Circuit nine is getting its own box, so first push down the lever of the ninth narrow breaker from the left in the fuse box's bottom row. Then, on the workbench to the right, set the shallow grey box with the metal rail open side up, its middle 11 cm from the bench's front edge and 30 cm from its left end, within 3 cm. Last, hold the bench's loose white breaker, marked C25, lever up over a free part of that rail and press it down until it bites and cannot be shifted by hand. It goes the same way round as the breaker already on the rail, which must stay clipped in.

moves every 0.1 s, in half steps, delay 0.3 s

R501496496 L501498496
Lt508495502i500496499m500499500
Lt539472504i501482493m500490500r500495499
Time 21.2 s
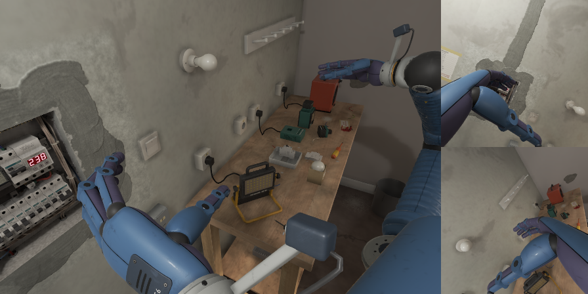C533 R568555426406518530533515593116t515473639i523611642m506611642r489611637e685628429 L479549310498520598594534495116t515527639i523389642m506389642r489389637e415605193

Lt567433490i502471487m499467495r498480496
Lt560401465i503461476m499459490r495466489
Lt513392447i502476483m498460481r493462480
Lt479424458i501488490m499474482r495477484
Lt473463480i501494494m499488490r498489490
Li501497496m500500499r499494494
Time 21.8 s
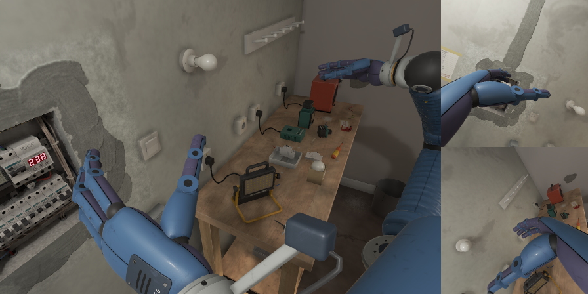C533 R568555426406518530533515593116t515473639i523611642m506611642r489611637e685628429 L479549310498520598594534495089t587459627i525356627m505356637r487366633e415605193

Lt493502506i502508507m500540524r500511510
Lt491512515i502525520m501608514r504572527
Lt483520518i502530522m501628458r508623492
Lt474521514i502523514m501583423r508606436
Lt480513507i501513506m501523440r503548424
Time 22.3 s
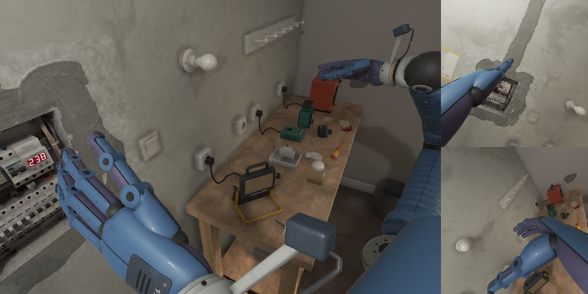C533 R568555426406518530533515593116t515473639i523611642m506611642r489611637e685628429 L479549310498520598594534495024t565383588i528345617m504344631r482343617e415605193

Lt489507501i500509504
Lt496504500m500499494
Lr500499497
R495506506496504499500t500503501i500496500m500496500r500496500 L497506500499494502500
R485522524488512499500t500506502i500493500m500493500r500493500 L493518510492486504500
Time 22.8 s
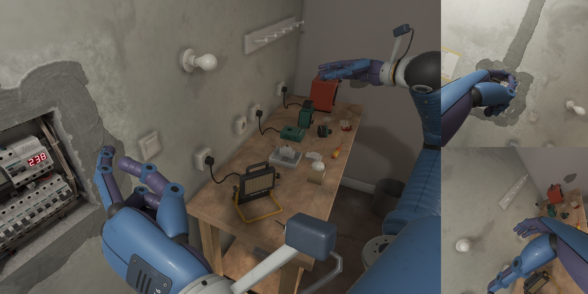C533 R568555426406518530533515593116t515473639i523611642m506611642r489611637e685628429 L479549310498520598594534495000t536408607i530379640m506470570r491472564e415605193

R474540543480522498500t500509502i500491500m500490500r500490500 L486534522485476507500
R467554560471528496500t500510501i500490500m500490500r500490500 L476550532480468510500
R462562569466532495500t500508503i500490500m500490500r500490500e520428455 L468564541479462512500e520440527
R461566571465534497500t500509501i500490500m500490500r500490500e518416449 L463570545477460511500e540418507
R466566567464534499500t500511500i500490500m500489500r500490500e497422466 L461570543479462509500e552406500
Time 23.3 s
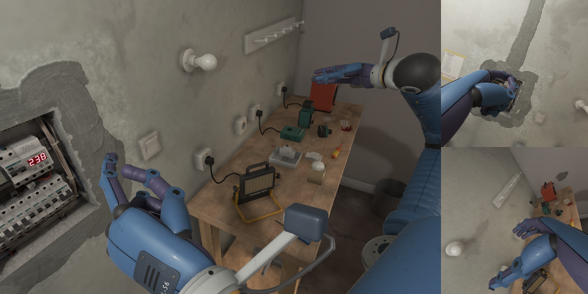C533 R565561432409522536541522588109t515480641i523603642m506603642r490604637e686625427 L477554312488525596593536502000t534410607i530382642m506469568r491471562e416601196

R468568571463534500500t500512499i500489500m500489500r500490500e482430484 L455570544480464508500e554408507
R468568575463534500500t500503499i500489500m500490500r500489500e479416475 L448572548482468504500e554414514
R469570574463534500500t500503500i500490500m500490500r500489500e470420483 L445570549483472503500e542430528
R473570572462534502500t500504498i500490500m500490500r500489500 L443568545487476501500e530446537
R474572573462534505500t500507499i500490500m500489500r500490500 L440566545490480497500e509472549
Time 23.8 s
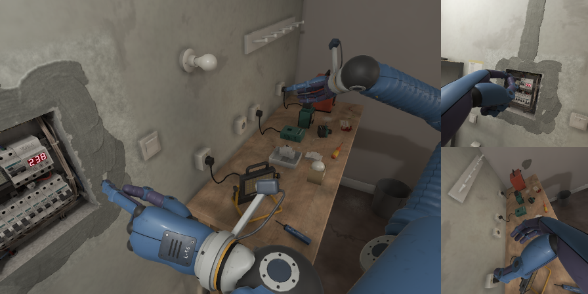C533 R556580452424538552565547560074t515497642i523586642m506586642r490587637e687605418 L465573324455540580585547524000t534410607i530382642m506469568r491471562e426581199

R476572574462536505500t500506501i500495500m500495500r500495500 L437564546494486495500e488500553
R480572572461536506500t500508501i500495500m500495500r500495500 L434564543497488493500e472520552
R484572570463536507500t500510501i500496500m500496500 L431562541499492492500e467532543
R487574569461536509500t500511501m500497500 L429560540501496491500e464542533
R492572569463536510500t500501500r500499500 L430554538505500489500e464548523
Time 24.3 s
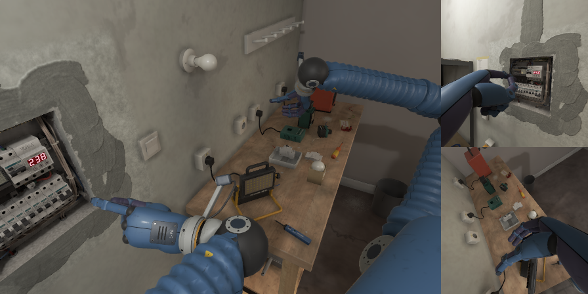C533 R549603476442558557576564512053t515503643i523570642m506570642r490570637e673590422 L446594339440548564579550536000t534410607i530382642m506469568r491471562e429572212

R495572568465536511500t500511501i499493498m500496499 L430552535508502486500e463552513
R499572566463534513500t500502500i501500500m500499500 L439544530508504486500e468550506
R502574566463536513500i500501500 L453532520507506490500e476542500
R506574564465536514500t500499500i500504501m500502501 L473516510506504495500
R510572561467536515500m500501500 L490504500
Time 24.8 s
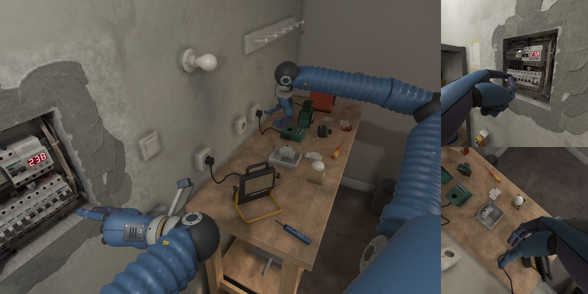C533 R546623493454572552568566469037t515513644i523564642m506566642r490567637e664593431 L429609349443552563582541539000t534410607i530382642m506469568r491471562e422582216

R514572559465536517500m500501500
R518572557465538517500
R520572554467538518500
R522572551468538516500
R528572550470538518500
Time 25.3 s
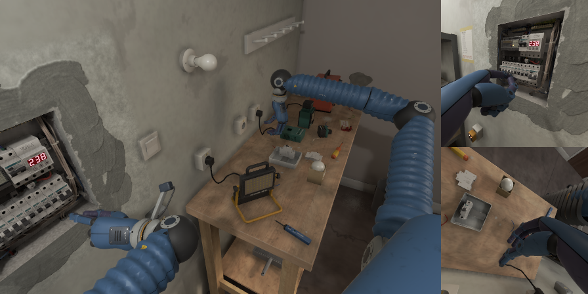C533 R549646512459582539539554425035t515516645i523566642m506566642r490567637e658608442 L422614353448553567585536538000t534410607i530382642m506469568r491471562e419588215

R532572548469538519500
R534570545469536519500
R537566541471536519500
R535558533475532517500e508550506
R530544524481526513500e504514501
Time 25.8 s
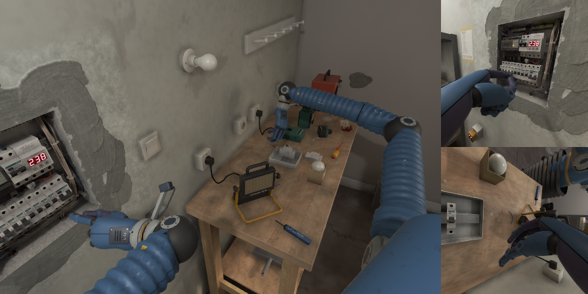C533 R555667526456586528500531405035t515516645i523567642m506566642r490567637e659628448 L422614352448553567585536538000t534410607i530382642m506469568r491471562e419588215

R521522512488516506500e501504498
Re498516503
R504498495500502500500
hold
hold
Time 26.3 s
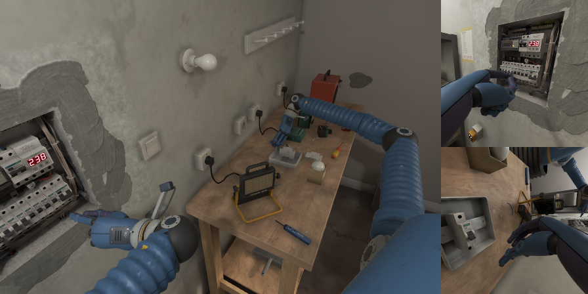C533 R562680533452585522476512404035t515516645i523567642m506566642r490567637e661634448 L422614352448553567585536538000t534410607i530382642m506469568r491471562e419588214

hold
hold
hold
hold
R501492491 L500494493
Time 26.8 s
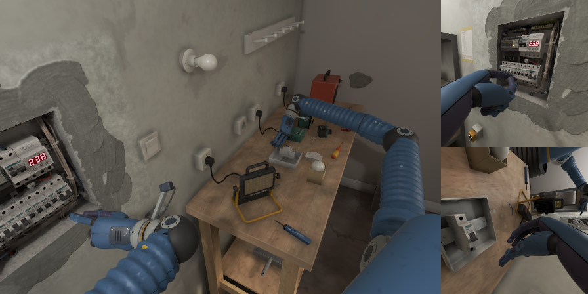C533 R562680533453585523476512404035t515516645i523567642m506566642r490567637e661633447 L422614353448553567585536538000t534410607i530382642m506469568r491471562e419588215

R501490491
L502494494
R502496494
hold
hold
L484488508
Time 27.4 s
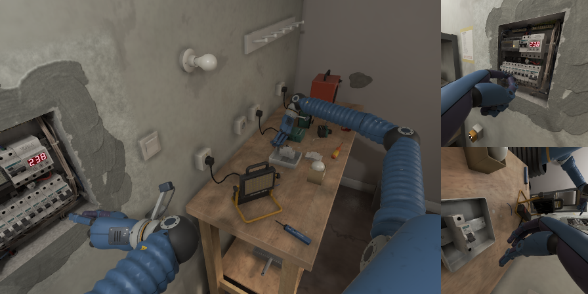C533 R562679533453585523476512404035t515516645i523567642m506566642r490567637e662632447 L422614352448553567585536538000t534410607i530382642m506469568r491471562e419588214

L468478521e500496517
L451472534e499496522
L442470539e497498528
L445482534500500500500e493506527
L458496524e492510524
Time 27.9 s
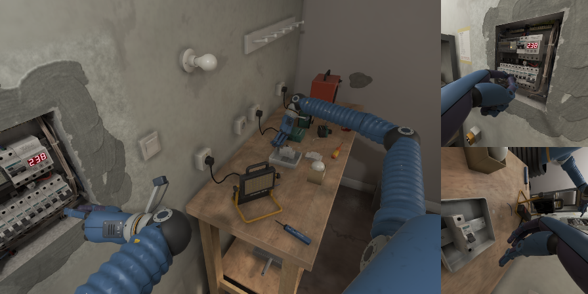C533 R562679533453585523476512404035t515516645i523567642m506566642r490567637e662632447 L417611356448553567585536538000t534410607i530382642m506469568r491471562e419588215

L477514511e491512519
L493522503e492512514
L502522497e493510513
L501524496e493512513
L502524494i496504502e493512510
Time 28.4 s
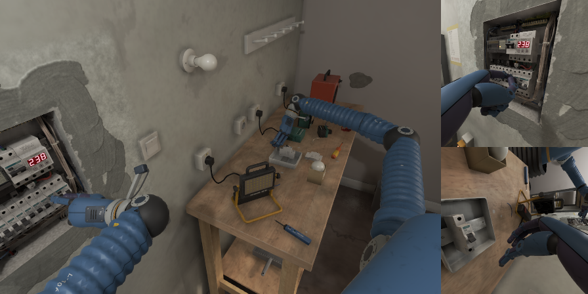C533 R562679533453585523476512404035t515516645i523567642m506566642r490567637e662632447 L407611363447553567585536538000t534410607i531380641m506469568r491471562e417589219

L509526491i495506503e494510508
L523518482i494507503e498504503
L541500471i496504501e502494497
L566490457i498501500e507486490
L576486449i500499500e511482491
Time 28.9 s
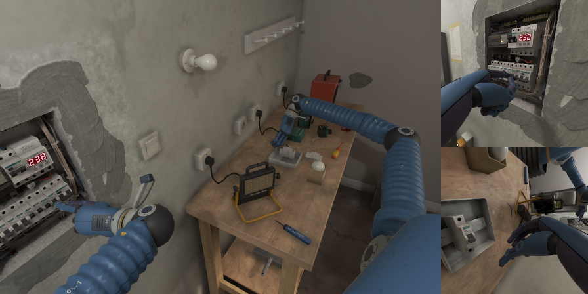C533 R562679533453585523476512404035t515516645i523567642m506566642r490567637e662632447 L408616362447552567585537538000t534410607i532379641m506469568r491471562e416591220

L563490457i501498500e509486494
L543492472e507486500
L521496485e503494507
hold
hold
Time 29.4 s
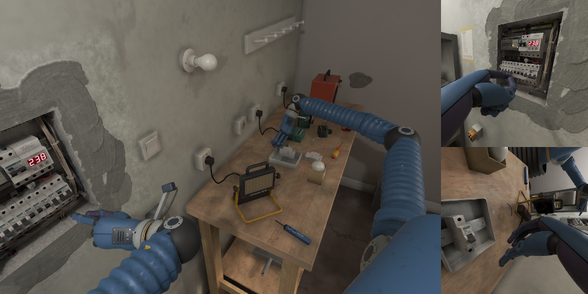C533 R562679532453585523476512404035t515516645i523567642m506566642r490567637e662632447 L425615352447553567585536538000t534410607i529381642m506469568r491471562e419587215

L501496496
hold
hold
hold
hold
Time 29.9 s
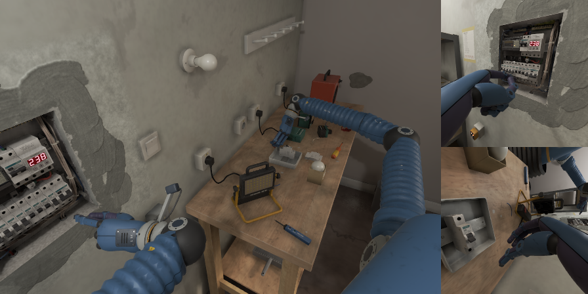C533 R562679533453585523476512404035t515516645i523567642m506566642r490567637e662632447 L425615351448553567585536538000t534410607i529381642m506469568r491471562e419587215

hold
L501498498
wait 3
R505508484496496502500t500502500i500497500m500496500r500497500
R508522469490492503500t500504500i500496500r500496500
R511538454485490504500
R514548446480488503500t500507500i500496499m500498499
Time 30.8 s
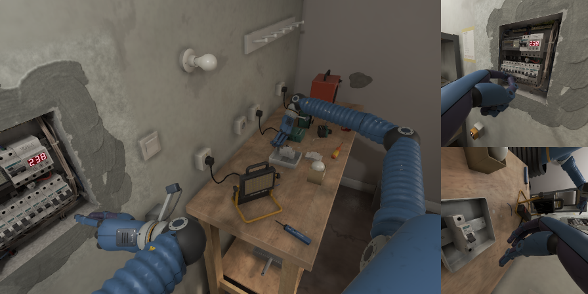C533 R562679533453585523476512404035t515516645i523567642m506566642r490567637e662632447 L426615352448553567585536538000t534410607i529381642m506469568r491471562e419587216

R511552451483488503500t499500500i501500500m501500500
R505552466488492503500t500499500i500501500m500501500
R499552482
R494548491497498500500
R495540494
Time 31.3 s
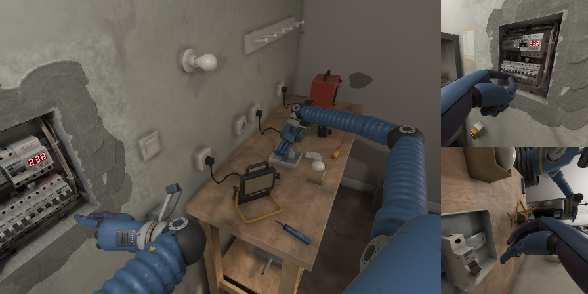C533 R564692521448586506485498401026t515521645i523562642m506562642r490563637e664631445 L426615352448553567585536538000t534410607i529381642m506469568r491471562e419587216

R495530496
R498514496
hold
R502494497
Rt500501500i500499500m500498500r500498500
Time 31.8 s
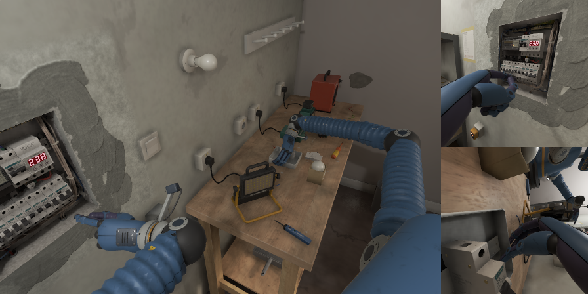C533 R563703519448585503486495401028t515520645i523563642m506563642r490563637e663635447 L426615352448553567585536538000t534410607i529381642m506469568r491471562e419587216

Rt500504499i500496500m500495500r500495500
Ri500496500r500495500
Rt500505500i500496500m500495500r500495500
Rt499499500i500496500m500495500r500495500
Ri500496500m500495500r500495500
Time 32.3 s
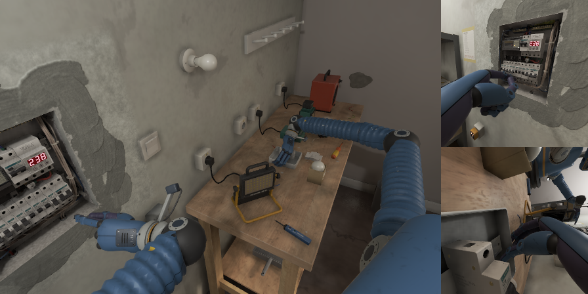C533 R563704519448585503486495401025t515521645i523561642m506561642r490561637e663635447 L426615352448553567585536538000t534410607i529381642m506469568r491471562e419587216

Ri500496500m500495500r500495500
Rt500499500i500496500m500495500r500495500
Ri500495500m500495500r500495500
Ri500495500m500495500r500495500
Ri500495500m500496500
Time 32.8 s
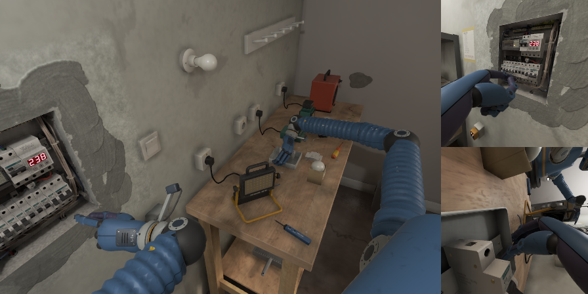C533 R563704519448585503486495401015t515523644i523555642m506553642r490552637e663635447 L426615352448553567585536538000t534410607i529381642m506469568r491471562e419587216

Rt500501500i500499500m500500499r500497500
Rt501509500i499497498m500499499r500498500
Rt501519500i498492496m500497498r500498500
hold
Rt500515499i498488495m500495498r500498500
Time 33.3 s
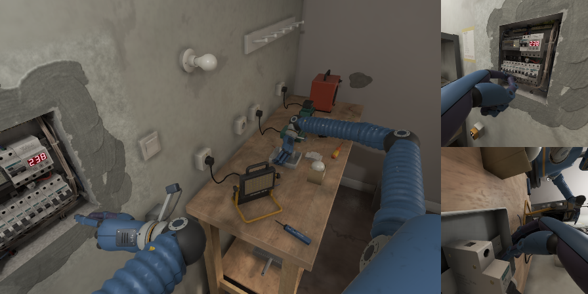C533 R563704519448585503486495401009t515523644i523549643m506546642r490546638e663635447 L426615352448553567585536538000t534410607i529381642m506469568r491471562e419587216

Rt500516498i497486494m500494498r500498500
Rt501520497i497485493m499493497
Rt501524497i497484492
Rt501528496i496482491m499493496
Rt501529495
Ri496481490m500492495
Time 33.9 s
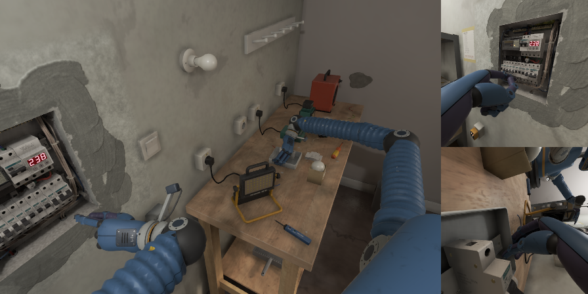C533 R563704519448585503486495401000t515531645i522548642m506544641r490542638e663635447 L426615352448553567585536538000t534410607i529381642m506469568r491471562e419587216

hold
hold
hold
hold
hold
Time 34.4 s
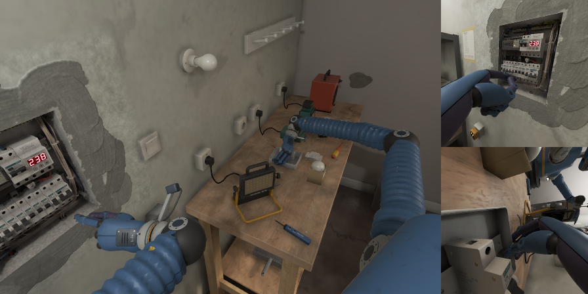C533 R563704519448585503486495401000t516532645i525548642m505544641r490542638e663636447 L425615352448553567585536538000t534410607i529381642m506469568r491471562e419587216

R501498498
hold
R501498498
hold
hold
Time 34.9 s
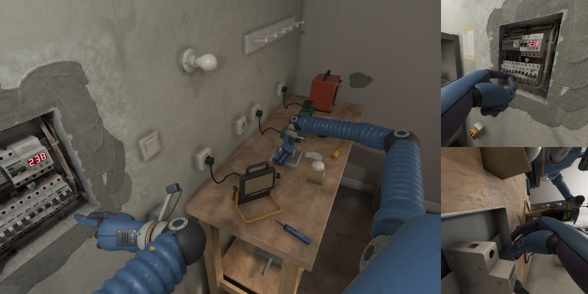C533 R563704519448585503486495401000t516532645i526548642m505544641r490542638e663636447 L426615352448553567585536538000t534410607i529381642m506469568r491471562e419587216

R500476497501504498500
R498450499501510498500
R498416499503518500500
R501394496504522498500t498528495m500493496
R503382492504526498500
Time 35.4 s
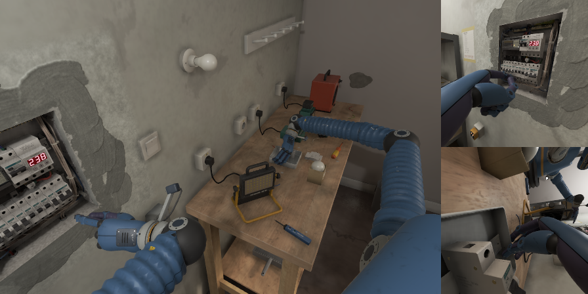C533 R563700520448585504483494402000t517532645i526548642m505544641r490542638e663633446 L426615352448553567585536538000t534410607i529381642m506469568r491471562e419587216

R503390485502530497500
R504414474501536498500
R508442459501538498500
R512470447501540498500i492481489m500492496r500495497
R512486439502540501500
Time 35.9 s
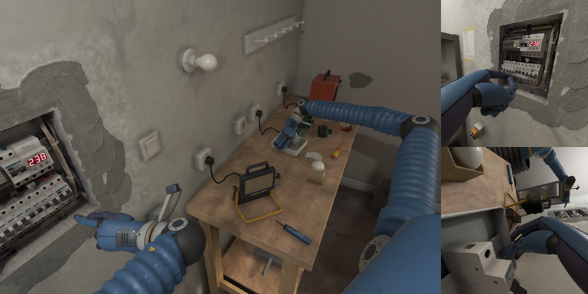C533 R563676519452586517461496408000t516532645i526548642m505544641r490542638e668617439 L425615351448553567585536538000t534410607i529381642m506469568r491471562e419587215

R514494436502538501500
R514496436500538500500r501498499
R513496438500538497500
R512494439500538497500t498530495i489481489r500499500
R510494438501538498500
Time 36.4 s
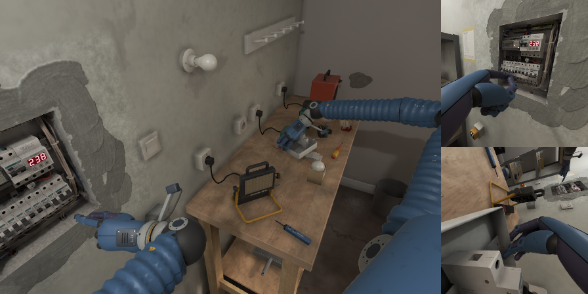C533 R567672504461585535428496431000t517531644i529546642m506544642r489540636e680593417 L426615352448553567585536538000t534410607i529381642m506469568r491471562e419587216

R511492437500540500500
R513492438500540500500m500491495r500502502
R512492439500538497500
R511496441500538497500
R510502443498538499500i493478487m498493495
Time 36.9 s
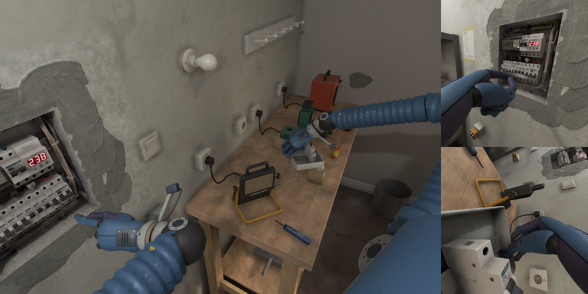C533 R570672491475586545409496458000t516532644i525548643m506544641r490538635e683579402 L426615352448553567585536538000t534410607i529381642m506469568r491471562e419587216

R509514447498538499500
R508530454500538497500
R507552463500538497500t498527496i498479489r500497498
R507570470498538499500
R506582477498538499500
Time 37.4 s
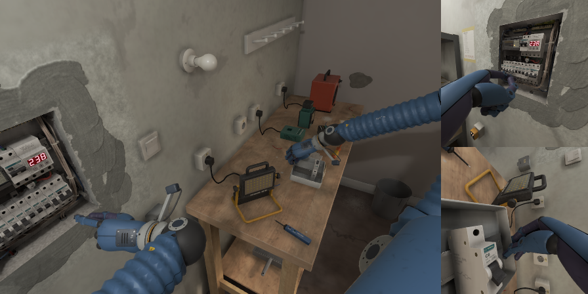C533 R573674477493586551400496493000t516532644i520550643m505542640r490540637e677561387 L425615351448553567585536538000t534410607i529381642m506469568r491471562e419587216

R506582482500534500500
R502568487500524500500t496526496i500477488m500495498e465520569
R503552490498514499500e475522558
R501540491t495526495i498478488e486524547
R500530493t495528495i492480488m500493496e495526538
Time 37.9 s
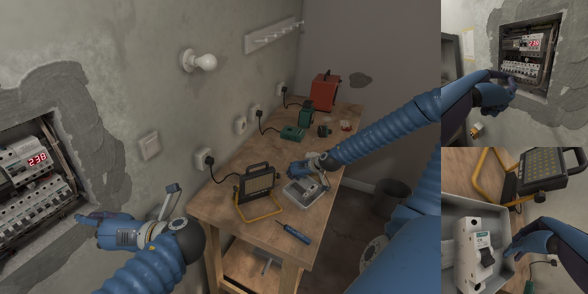C533 R576697471511586550404496527000t516533645i521551643m505542640r490537635e664559399 L426615352448553567585536538000t534410607i529381642m506469568r491471562e419587217

R498514496i497481490m500492495r501494497e492518524
Re493506513
R500496497
Ri504483491m501491494r501497498
R501498498t499520497i504484492m501493496
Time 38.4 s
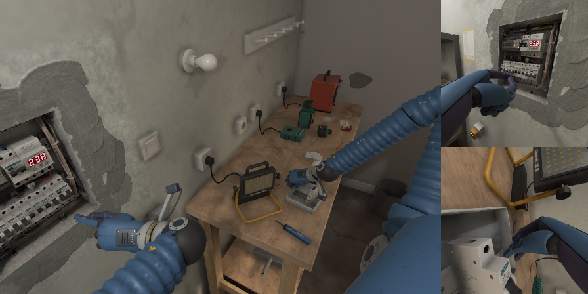C533 R576704470512586549405496530000t513533645i516547642m505544642r489540636e663563406 L426615352448553567585536538000t534410607i529381642m506469568r491471562e419587216

Rt499507500i500495498m500497499r500499500
Rt498500500i494499499m499500500r499501500
Rt498500500i495500499m499501500
Rt499500500m499501500r500501500
Rt499499500i499501500m500501500r500502500
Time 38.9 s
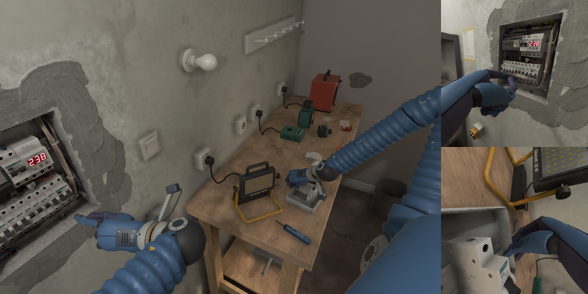C533 R576704470512586549405496530000t514531645i517549642m505545642r489540636e663564406 L426615352448553567585536538000t534410607i529381642m506469568r491471562e419587216

Rt500496500i501504500m500506500r500506501
Rt501492500i502509500m500510500r500511500
Rt502487499i504512500m500514500r501516501
R501496496t501487499i503513500m501514500r501519501
Ri504510500m502511500r500515501
Rt500497500i503505500r500509500
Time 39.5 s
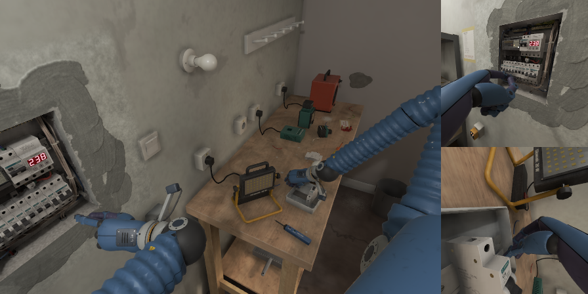C533 R576704470512586549405497530016t514524645i517556642m504554642r489550637e663563407 L426615352448553567585536538000t534410607i529381642m506469568r491471562e419587216

Ri503501500
Rm500501500
hold
Re506512505
Re518520506
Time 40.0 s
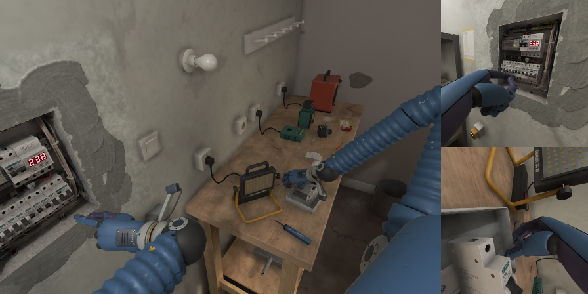C533 R576704470512586549405497530037t514515644i523567642m506567642r489568637e663563407 L426615352448553567585536538000t534410607i529381642m506469568r491471562e419587216

R501496498502500501500e525526506
Re525526506
Re525526506
Re524526505
Re524528505
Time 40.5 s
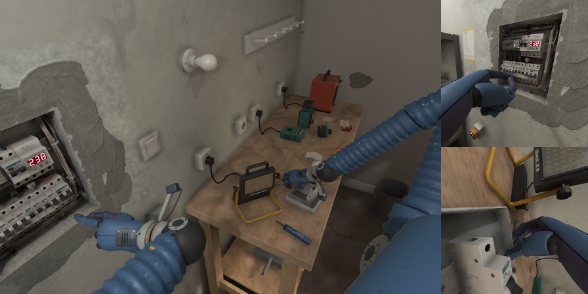C533 R576704470512586550405496530037t514515644i523567642m506567642r489568637e666566406 L426615352448553567585536538000t534410607i529381642m506469568r491471562e419587216

Re524528505
Re525530506
Re524530505
Re524530505
Re524532505
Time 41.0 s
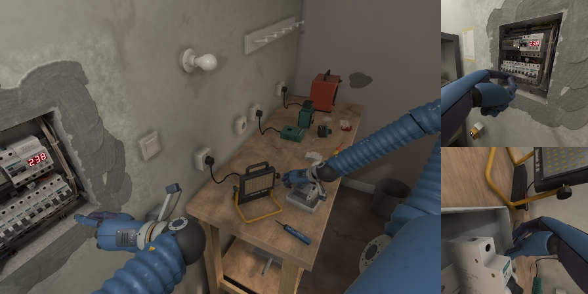C533 R576704470512586550405496530037t514515644i523567642m506567642r489568637e674572406 L425615352448553567585536538000t534410607i529381642m506469568r491471562e419587216

Re524534505
Re524534505
Re525534503
Re525536503
Re524538505
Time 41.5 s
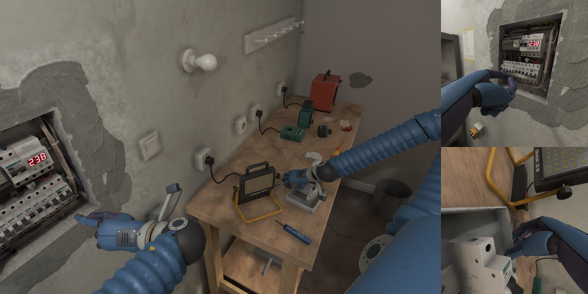C533 R576704470512586550405496530037t514515644i523567642m506567642r489568637e681580406 L426615352448553567585536538000t534410607i529381642m506469568r491471562e419587216

Re522538504
Re522538504
Re522540504
Re522540504
Re522542504
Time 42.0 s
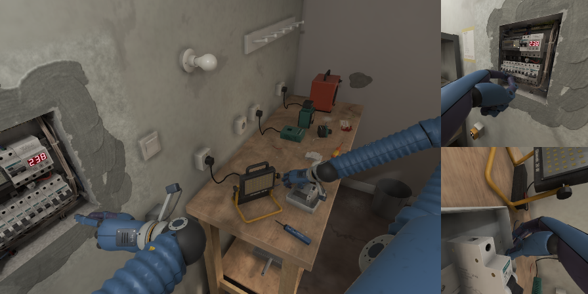C533 R576704470512586550405496530037t514515644i523567642m506567642r489568637e689590406 L426615352448553567585536538000t534410607i529381642m506469568r491471562e419587216

Re522544504
Re520544502
Re518546503
Re518544503
Re518544503
